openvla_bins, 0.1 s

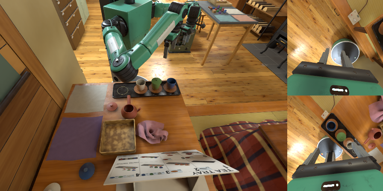R 153 -263 770, -3 65 76, -50 65 -57, 110. L 337 -433 1043, -3 64 76, -71 53 -47, 40. Base. Camera 725, 2 -65 -76

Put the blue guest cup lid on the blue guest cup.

124 136 124 128 131 132 241 128 128 128 128 128 128 94 128 128 128
